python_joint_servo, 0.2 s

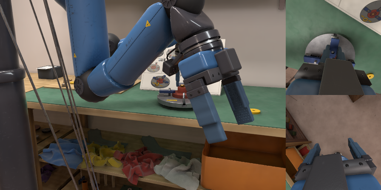R joints 72 -4 135 0 -104 0, 197 -576 181, 14 -43 -89, -95 -31 0, 94. L joints -17 29 74 -8 -101 73, 600 84 78, 8 11 -99, 84 -54 0, 25. Torso joints 757. Base. Camera -117 -852 337, 46 85 -26, 88 -48 -1
right.servo_j([1.260, -0.062, 2.357, 0.003, -1.822, -0.004])
right.gripper.move(0.094)
left.servo_j([-0.302, 0.507, 1.295, -0.134, -1.760, 1.270])
left.gripper.move(0.025)
torso.move(0.757)
base.move(0.000, 0.000, 0.000)

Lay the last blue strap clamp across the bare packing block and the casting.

left.servo_j([-0.302, 0.504, 1.271, -0.134, -1.732, 1.274])
left.gripper.move(0.000)
